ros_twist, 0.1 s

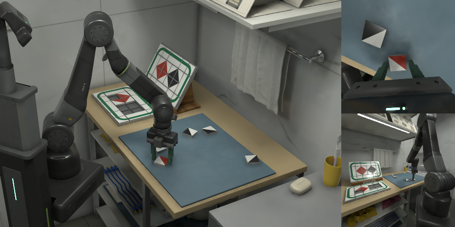R 220 -358 28, 0 0 -100, 2 -100 0, 58. Base. Camera -1330 -1089 1215, 79 36 -50, 42 -91 2

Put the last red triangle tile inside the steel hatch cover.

twist: {linear: {x: 0.000, y: 0.000, z: 0.000}, angular: {x: 0.00, y: 0.00, z: 0.00}}
gripper: {position: 0.018}
cmd_vel: {linear: {x: 0.000, y: 0.000}, angular: {z: 0.00}}
